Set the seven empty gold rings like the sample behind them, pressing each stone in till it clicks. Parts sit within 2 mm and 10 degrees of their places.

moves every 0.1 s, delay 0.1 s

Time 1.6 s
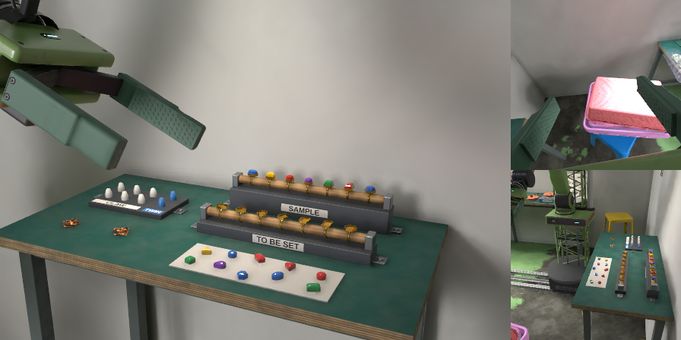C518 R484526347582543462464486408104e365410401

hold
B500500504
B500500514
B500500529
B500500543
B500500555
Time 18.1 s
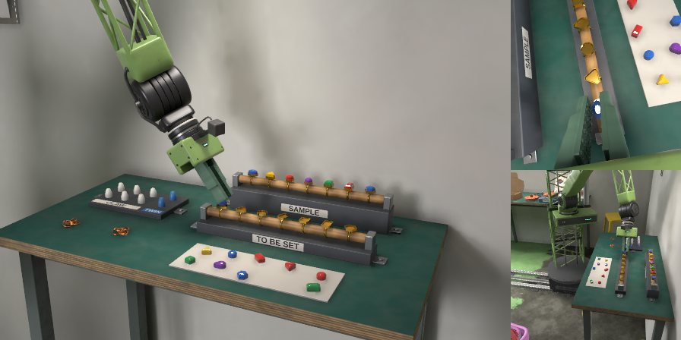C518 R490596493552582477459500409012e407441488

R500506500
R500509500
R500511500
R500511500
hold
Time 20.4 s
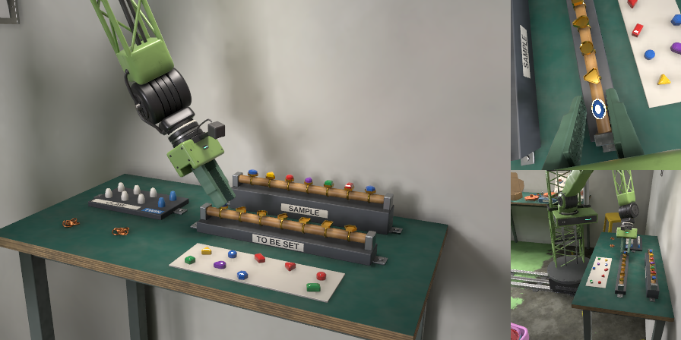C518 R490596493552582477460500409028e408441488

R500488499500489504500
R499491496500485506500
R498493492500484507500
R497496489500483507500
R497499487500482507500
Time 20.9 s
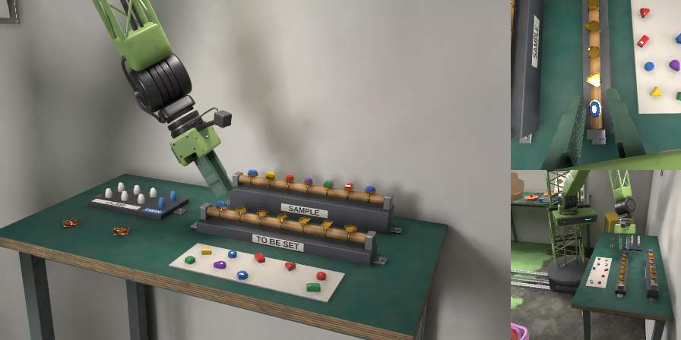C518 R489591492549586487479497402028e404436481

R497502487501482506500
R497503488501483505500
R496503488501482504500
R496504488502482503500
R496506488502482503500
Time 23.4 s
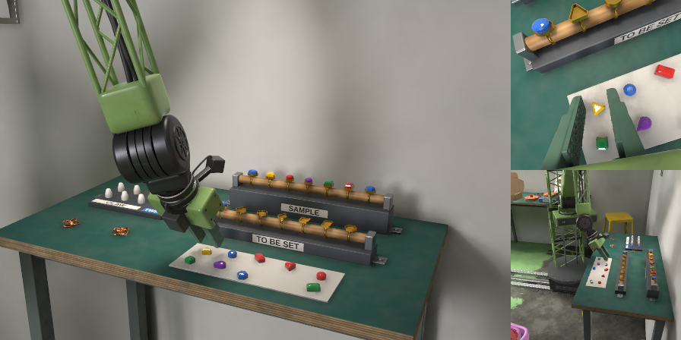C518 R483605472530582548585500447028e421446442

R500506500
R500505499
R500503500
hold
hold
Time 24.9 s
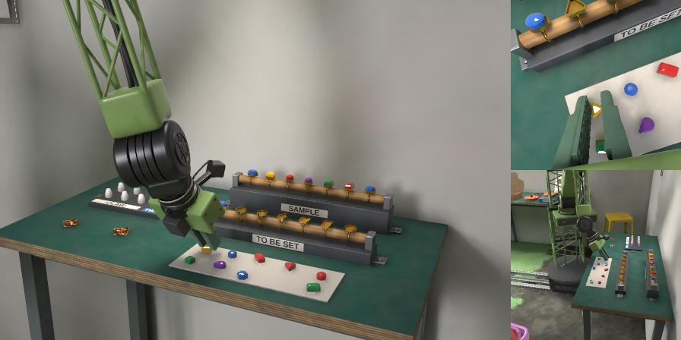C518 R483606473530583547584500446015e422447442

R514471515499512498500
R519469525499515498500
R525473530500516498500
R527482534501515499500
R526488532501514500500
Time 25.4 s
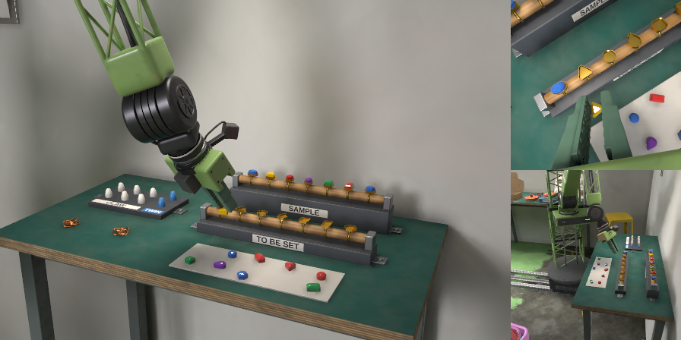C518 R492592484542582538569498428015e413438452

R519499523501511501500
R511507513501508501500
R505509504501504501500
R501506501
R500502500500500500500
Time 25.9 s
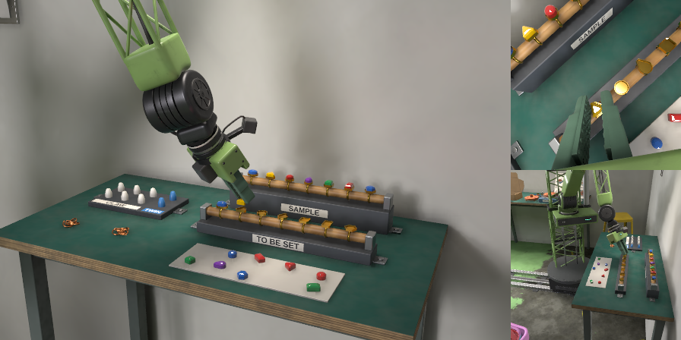C518 R499593493546582533558500418015e414440462

R500501500
hold
hold
R500503500500501500500
R500505500
R500506500
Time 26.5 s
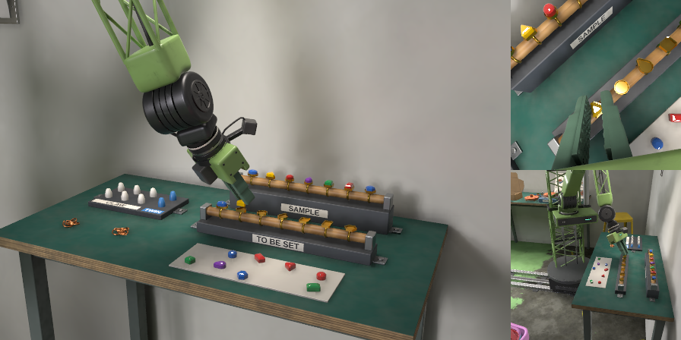C518 R499594493546582533557500418015e415441462

R500505500
R500505500
R500506500
R500509500
R500512500
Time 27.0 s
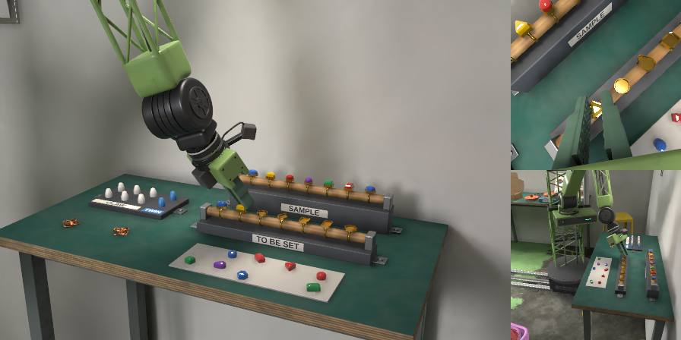C518 R499596493547582533557500418015e416442463

R500512500
hold
hold
R500508500
R500504500
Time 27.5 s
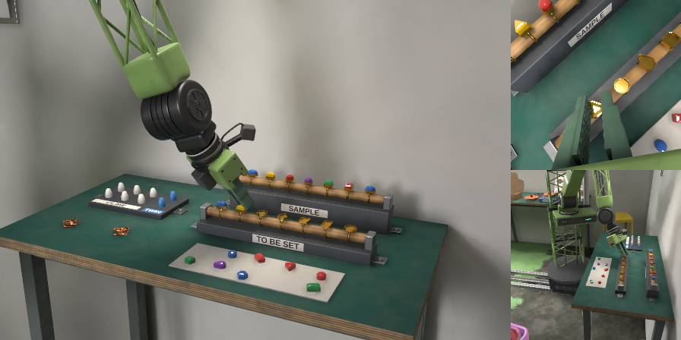C518 R499596493547582533557500418015e416442463

R500501500
R500499500
hold
hold
R500499500500500500512
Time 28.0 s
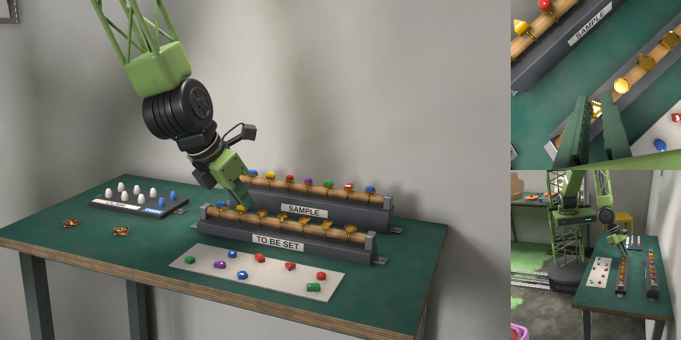C518 R499596493547582532557500418015e416442463

hold
hold
hold
R500499500
R500492500500499500500
R502485497501497499500
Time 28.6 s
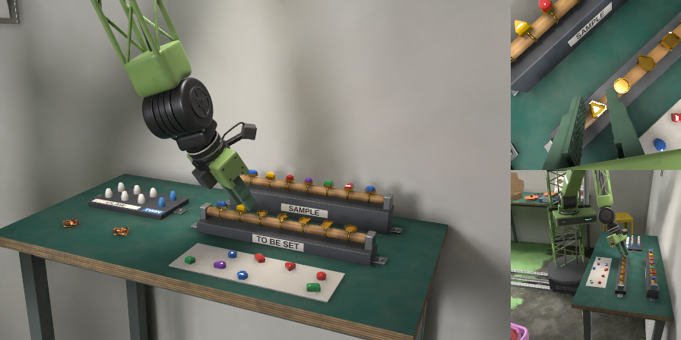C518 R499596493547582532557500418027e416442463

R509485486502495497500
R519490474502493496500
R526496464503491496500
R529499459503489497500
R531506457502488498500
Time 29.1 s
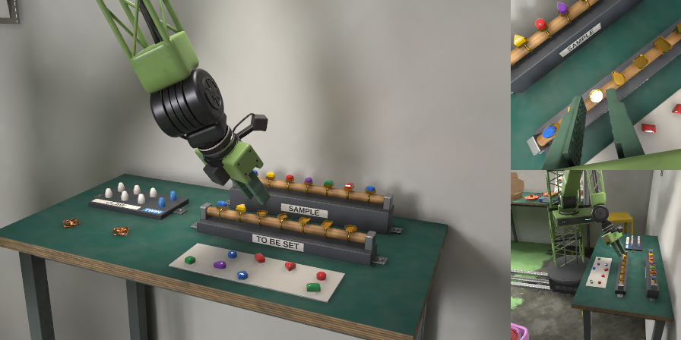C518 R506590483547579540566499425027e417441452

R530510458501488498500
R530514458501488499500
R529515458500487500500
R527518460498486501500
R524520465497487501500
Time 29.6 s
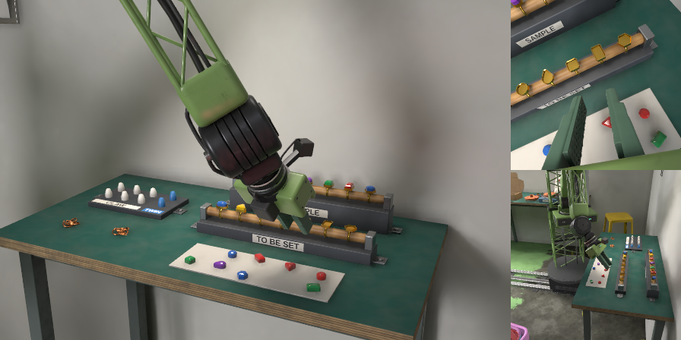C518 R522595461538577551581499442027e429454433

R516519477497490502500
R507517489498493502500
R502511498
R501507500500499501500
R500502501
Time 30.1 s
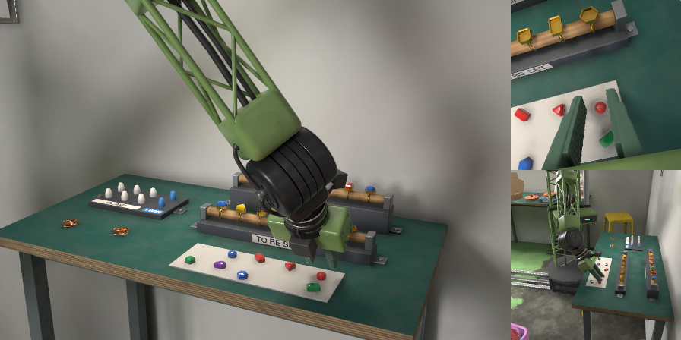C518 R530604450526580554590500456027e437467425

hold
hold
R500500500
R500501500
R500503500
R500506500
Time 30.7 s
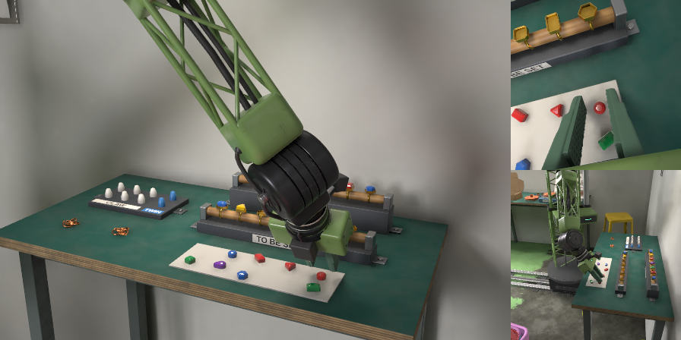C518 R530605450526580554590501456027e438467425

R500507501
R500507501
R500505500
hold
hold
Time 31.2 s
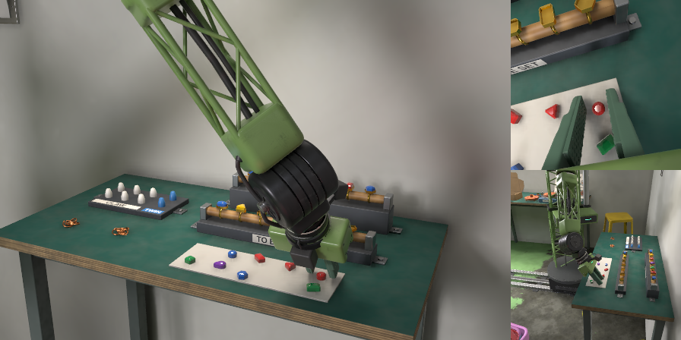C518 R530608450526580554590501456027e439469425

R500500500500500500473
hold
hold
hold
hold
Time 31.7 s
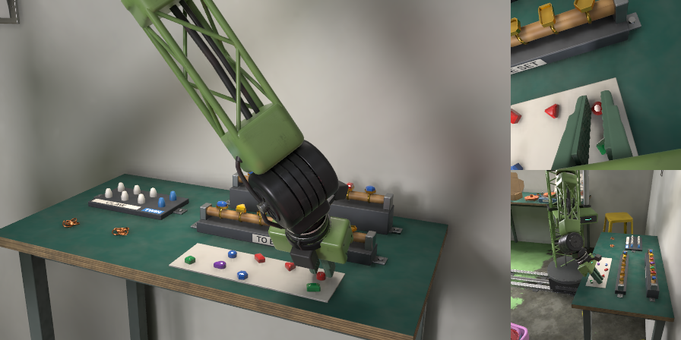C518 R530608450526580554590501456015e439469425

hold
R500499500
R500492501500499500500
R498483504
R491476516500497500500
R483473529500495500500
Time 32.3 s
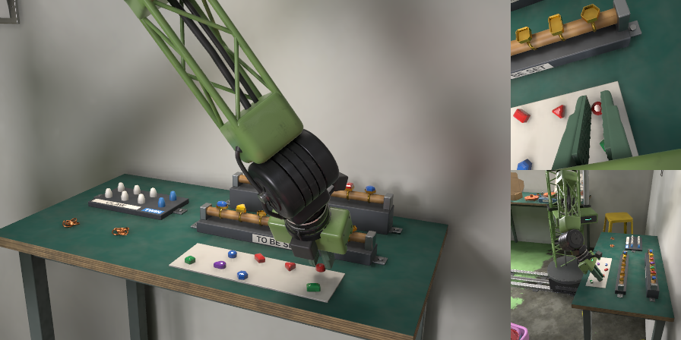C518 R529604452525580554590501457014e437467425

R477475540499494500500
R474479544500494500500
R473483547500494500500
R473485547500494500500
R473490547500494500500
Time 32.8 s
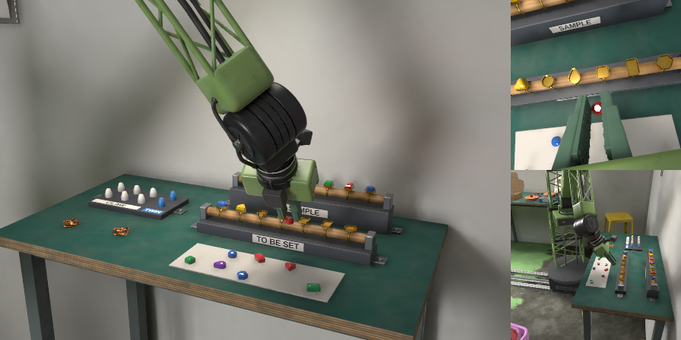C518 R516592474520581556594500467014e429454438

R475496543500494500500
R481504531501496501500
R489508518501497501500
R496509507
R499506502
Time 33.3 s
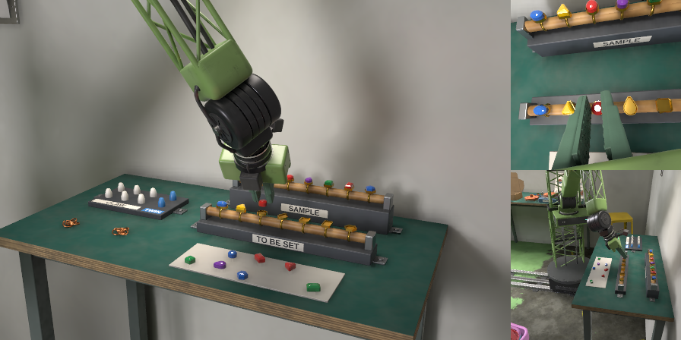C518 R506592490515580558597500474014e425450449

R500503500
hold
hold
hold
R500503499
R500505499
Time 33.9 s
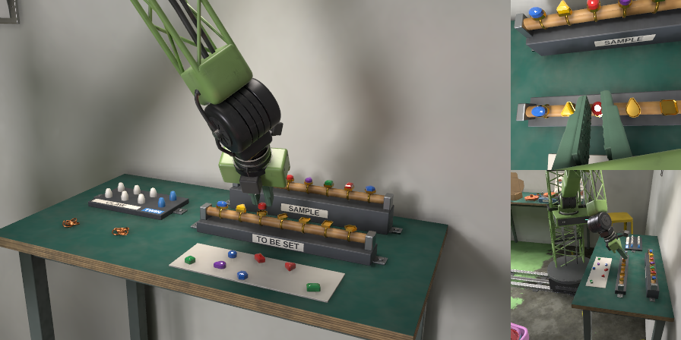C518 R506594491515580558597500475014e426451450

R500506499
R500505500
R500506500
R500506500
R500509500
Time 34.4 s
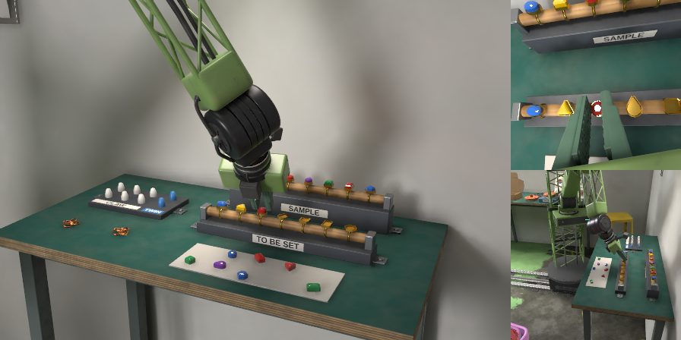C518 R506596490515580558597500474014e427453449

R500511500499500500500
R500511500
R500512500
hold
hold
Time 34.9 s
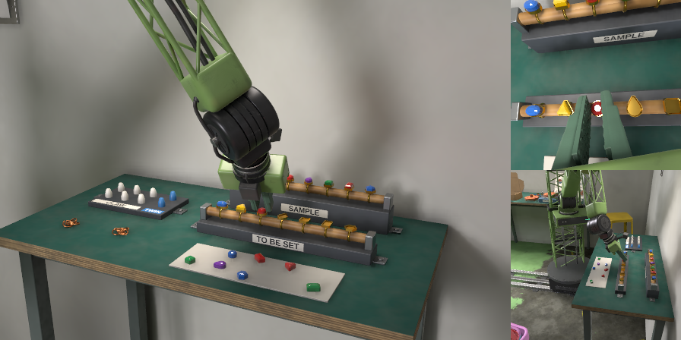C518 R506596490516580558597500475015e428453449

hold
R500507500
R500504500
R500501500
R500499500
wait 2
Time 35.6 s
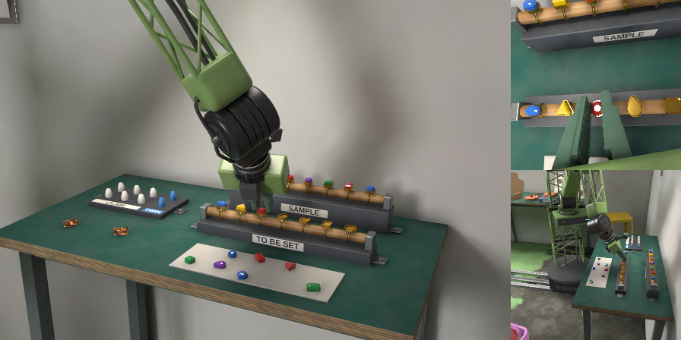C518 R506596490515580558597500474014e427453449

R500499500500500500512
hold
hold
hold
R500497499500500500506
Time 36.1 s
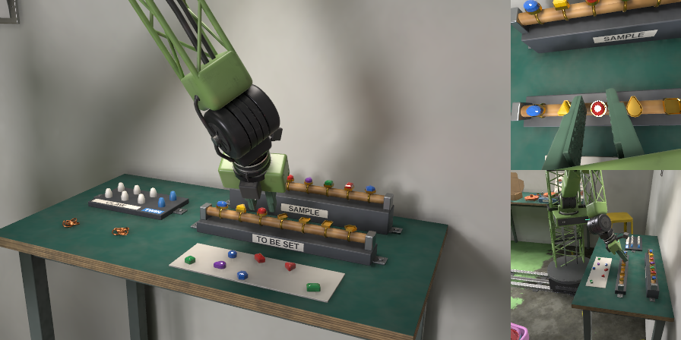C518 R506596490515580558597500474027e427453450

R500490499500499500500
R496486494500497500500
R490487486500495500500
R483492475499493500500
R477501466499492500500
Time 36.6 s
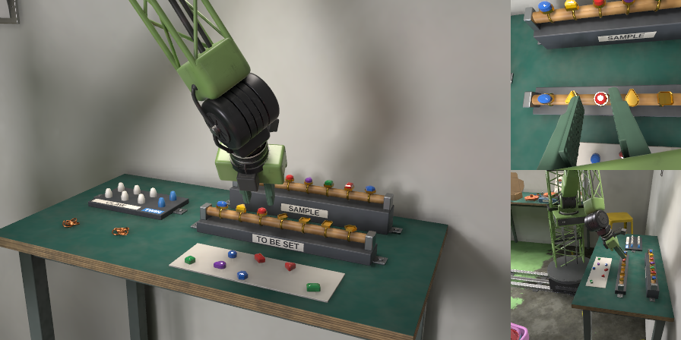C518 R503591486512580558598500480033e425449447

R474510460500491500500
R474517459500490501500
R475519463499490501500
R478522467499491500500
R483521475499493500500
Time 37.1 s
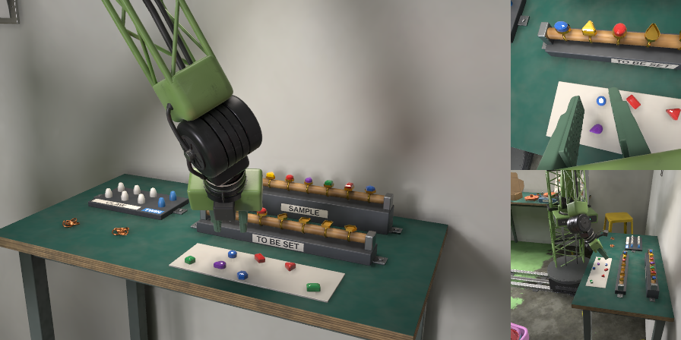C518 R490598466502581558600500496033e424449434

R491517485499495501500
R496513495499497501500
R499509499
R500504500500499500500
R500501500
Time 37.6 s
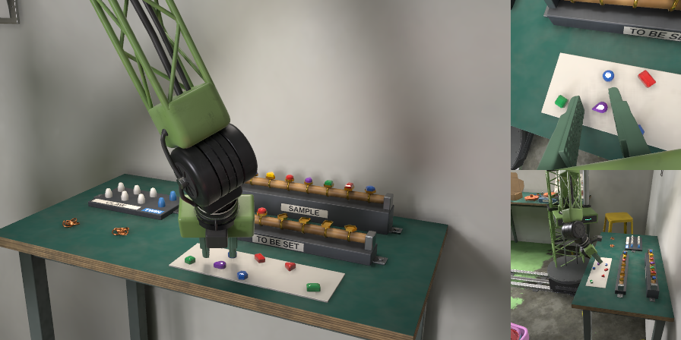C518 R486605460498582558600500503033e428454429

hold
hold
R501503501500501500500
R501506501500502500500
R501507501
R500506500
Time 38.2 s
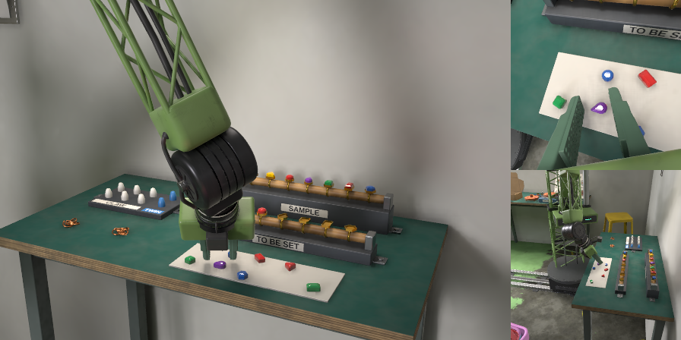C518 R487606461499582558600500502033e429455429

R500505500
hold
hold
R500500500500500500467
hold
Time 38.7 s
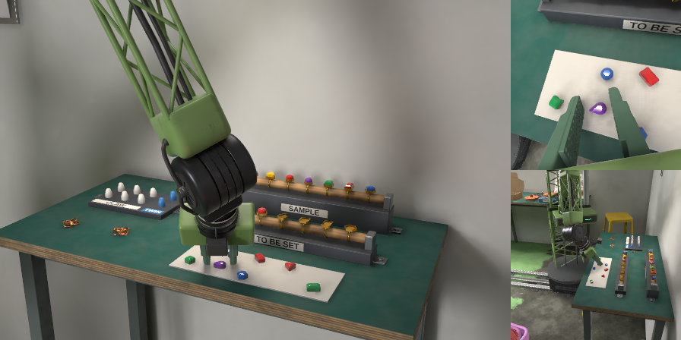C518 R487608461499582558600500502033e430456429

hold
hold
hold
hold
R500499500
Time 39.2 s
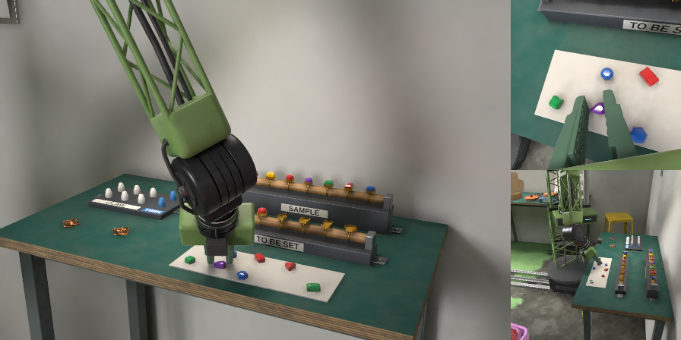C518 R487608461499582558600500502020e430456429

R500495500500502500500
R501491500499504500500
R502489501498509500500
R504489502496514501500
R506488503496516501500
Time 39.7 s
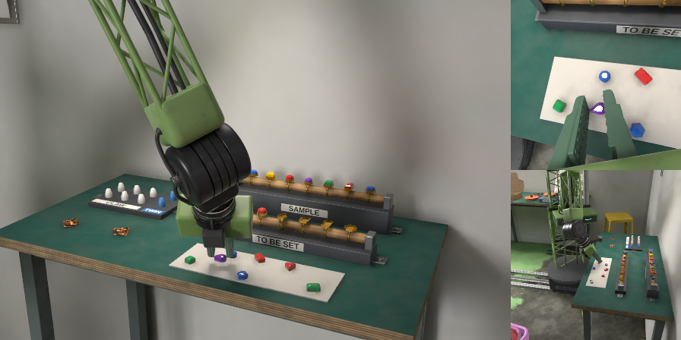C518 R487605461504583556600501492020e427453430

R508489505496517501500
R510491506496518500500
R511491506496519500500
R512493507496519500500
R512494508497518501500
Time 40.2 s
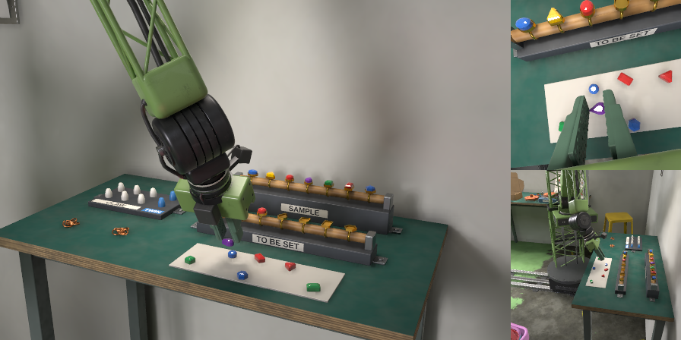C518 R492599464520587546592500460020e421446436

R512495508497518500500
R513496507497518500500
R512495508497519500500
R512495507498519500500
R512495507498518499500
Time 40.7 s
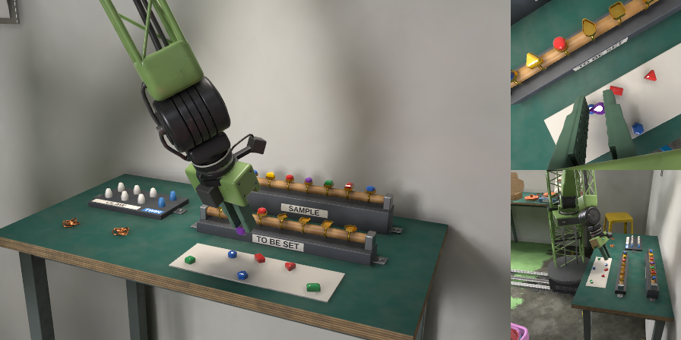C518 R499597468533589532573498431020e418442444

R513495507499518499500
R512494508499518499500
R512494507499519499500
R511494507499519499500
R511495506499518499500
